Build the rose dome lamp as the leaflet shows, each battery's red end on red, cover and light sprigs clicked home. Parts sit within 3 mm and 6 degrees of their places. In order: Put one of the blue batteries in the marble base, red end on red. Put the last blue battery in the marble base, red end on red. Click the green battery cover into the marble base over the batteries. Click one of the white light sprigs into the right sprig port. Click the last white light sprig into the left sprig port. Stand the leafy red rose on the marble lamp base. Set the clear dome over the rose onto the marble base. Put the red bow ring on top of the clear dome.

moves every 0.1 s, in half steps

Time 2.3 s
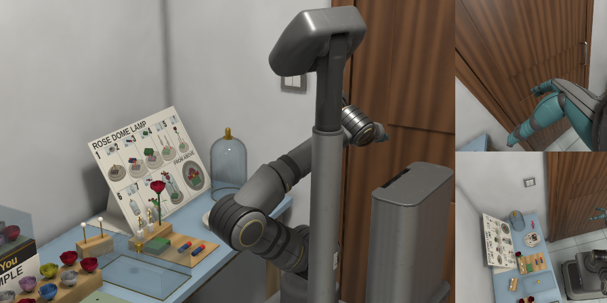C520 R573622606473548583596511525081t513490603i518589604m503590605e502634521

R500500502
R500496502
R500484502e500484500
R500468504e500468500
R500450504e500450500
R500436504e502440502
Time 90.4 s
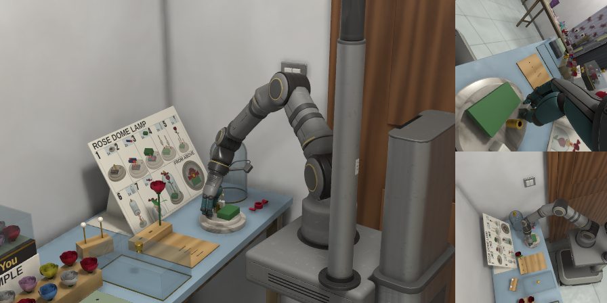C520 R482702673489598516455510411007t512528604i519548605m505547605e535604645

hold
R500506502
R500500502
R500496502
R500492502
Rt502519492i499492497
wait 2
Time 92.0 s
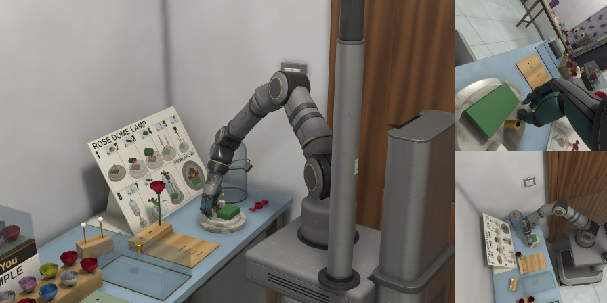C520 R481702673490598516455510411013t513525605i519551605m505550606e535603645

Rt500498499i500503500m500503500
hold
hold
hold
Rt500501501m500503500
R500500500
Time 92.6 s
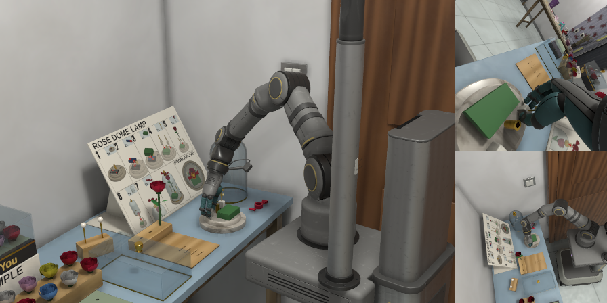C520 R481702673490598516455510411018t513524604i519554605m505554606e535603645

Ri500501500m500502500
Rm500500499
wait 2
R500480500
R500456500t500498500i500502500m500502501
R500418500t500491499i500508500m500508500
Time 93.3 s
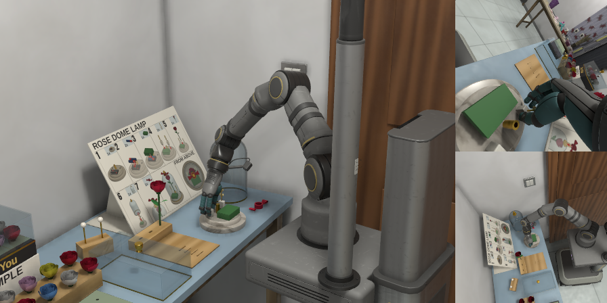C520 R481700673490598516455510411019t513524605i520555605m505555605e536602644

R498390500500498502500t500487499i500513500m500513500
R489370495499496510500t500483500i500516500m500517500
R473364489500494516500t500484500i500516500m500516500
R446372480502490520500
R421388473502488518500
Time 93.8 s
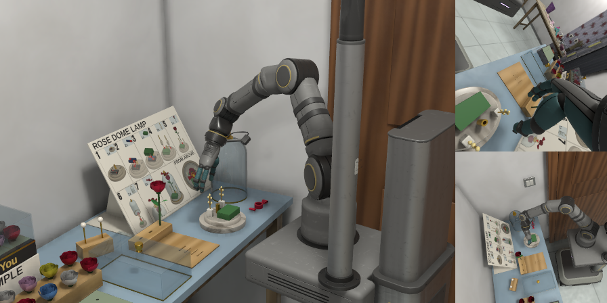C520 R478676671483597516457507410060t512504605i520576606m505575605e540593636

R395412466498484516500
R380434460490482515500
R372462459480480514500
R376486462474478515500
R401512471477482511500
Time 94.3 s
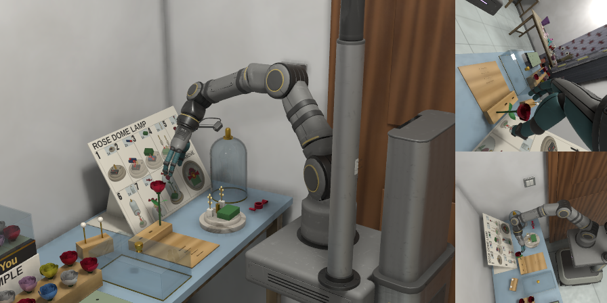C520 R455664664472596506468497405064t512501604i520577606m505577605e531598638

R432526478485486510500
R463526488
R485516494
hold
hold
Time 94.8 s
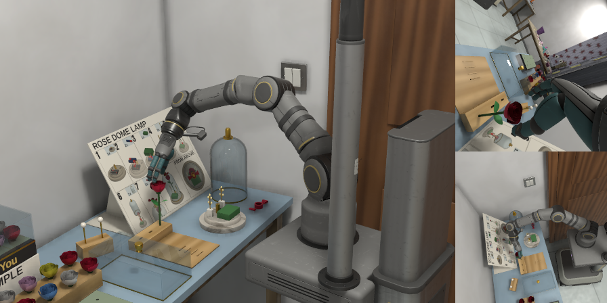C520 R446668661468595498474489404064t512501604i520577606m505577605e526606642

hold
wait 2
R502516502498500500500t500502500m500499500
R502532502t500507500i500499500m500497500
R502546502t500501500m500499500
R502546502i500498500
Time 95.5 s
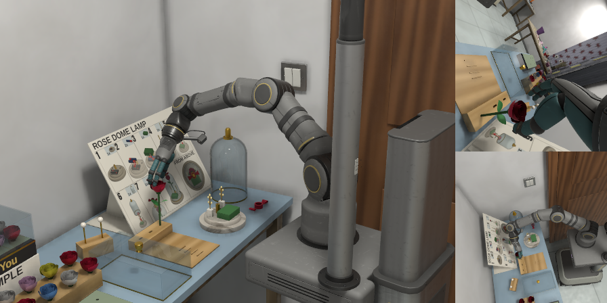C520 R446671661468595497474488404059t513505604i520577606m505575605e525608643

R502534502t500498500
hold
R500508500
hold
hold
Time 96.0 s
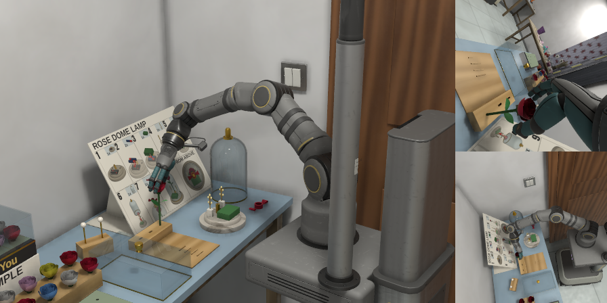C520 R446676661468595497474488404060t512503604i520575606m505576605e525609643

Rt500503500i500498500m500497500
Rt500506500i500496500m500495500
hold
Rt500505500i500496500m500495500
Rt500505500i500496500m500495500
Rt500505500i500496500m500495500
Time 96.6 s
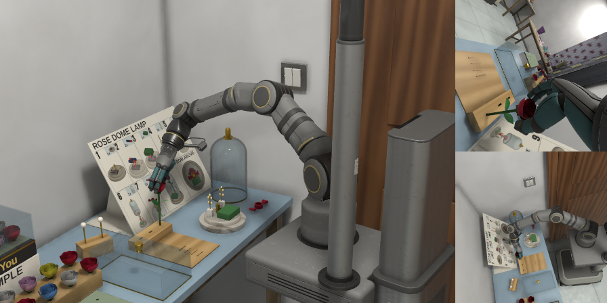C520 R446676661468595497474488404047t513510604i519570606m505569605e525609643

Ri501496500m500495500
Rt500504500i501495500m500495500
Rt500499500i500495500m501500500
Ri500495500
Rt500502500i500499500m500498500
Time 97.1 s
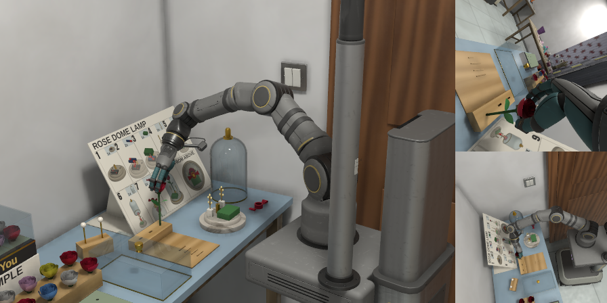C520 R446676661468595497474488404042t513511604i520564606m506566605e525609643

Rt501508499i500498499m500496499
Rt501513499i499497499m500494499
Rt501511499i499496499
Ri499495500m500495499
Rt500509499
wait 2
R502478500
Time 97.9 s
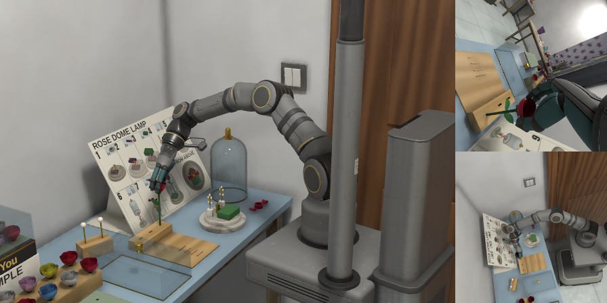C520 R446676661468595497474488404038t513514605i520564606m506565605e525609643

R502456500500502500500
R502428500500512500500
R504414500502526498500
R508408503504538498500
R514408504506546499500e540420446
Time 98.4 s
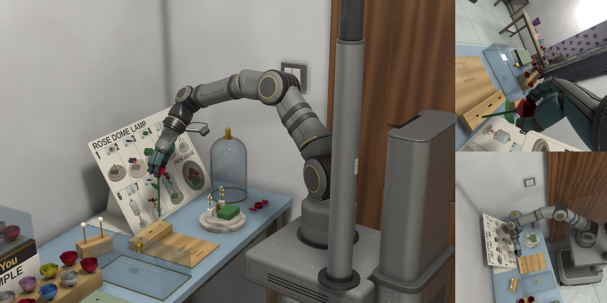C520 R447662661468595503461490408038t513514605i520564606m506565605e528602640

R519412506506550501500
R527416511504552500500
R536422516502554500500
R542428519500554500500
R550436522498554502500
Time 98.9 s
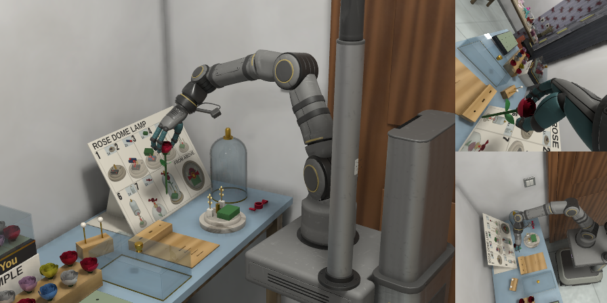C520 R453646664472595516432492427038t513514605i520564606m506565605e538588628

R557444527496552504500
R565454530494552503500
R571462532491552505500
R575476535490552503500
R578488537492552503500
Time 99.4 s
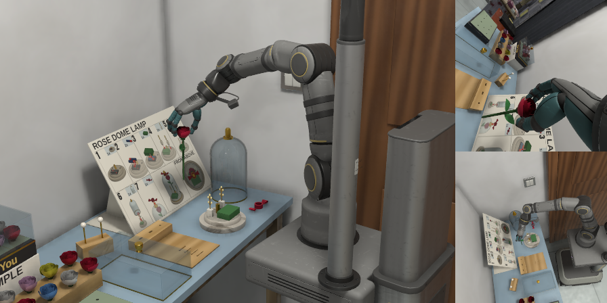C520 R466638670476595521411487456038t513514605i520564606m506565605e546580616

R576504537494552501500
R574516537496554502500
R571530534498554500500
R565542532500554498500
R555554526503552494500
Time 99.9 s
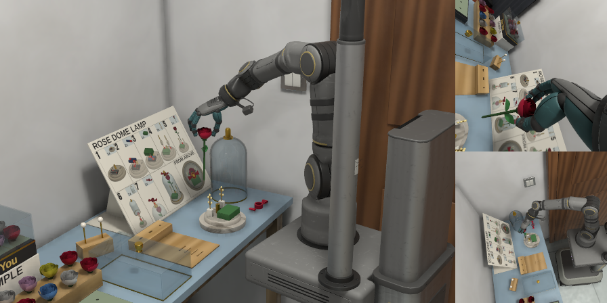C520 R480643677483595526402485490038t513514605i520564606m506565605e551577607

R546564521503552492500
R532570518503552492500
R523574513503550494500
R513568508502540496500
R508558503502528496500
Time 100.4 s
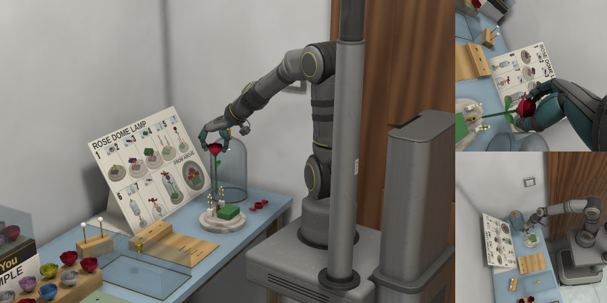C520 R486656680496595531403489522038t513514605i520564606m506565605e551577604

R504538500500516498500
R502520500500508498500
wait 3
R500500502
hold
hold
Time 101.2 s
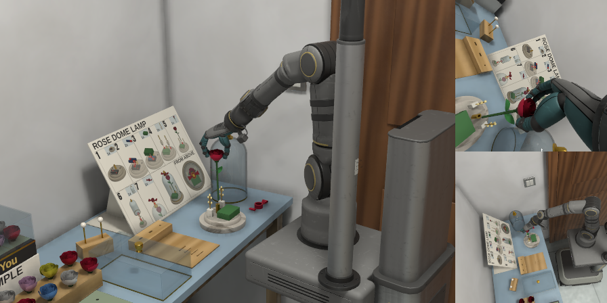C520 R487660680499595531404490527038t513514605i520564606m506565605e551577605

hold
hold
R498500502
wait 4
R500502502498500502500
R502504502496502504500
R502508502
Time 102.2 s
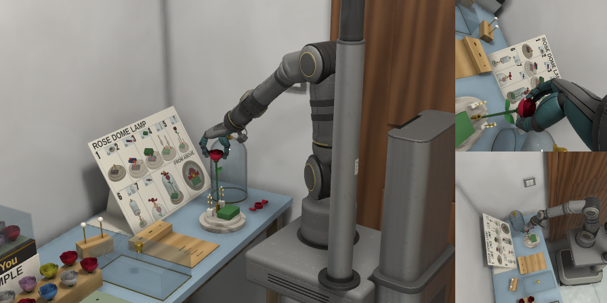C520 R486660680498595531404490527038t513514605i520564606m506565605e551577606

R502512502496502504500
R500514500
R500514500
R500514500
R500514502
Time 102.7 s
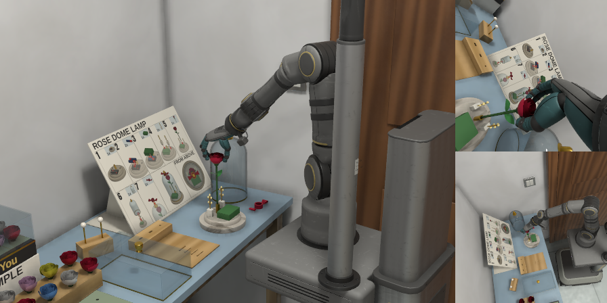C520 R487663680497596529405489528038t513514605i520564606m506565605e550577607

R500514502
R500514502
R500514502
R498514502
R498514502500502502500
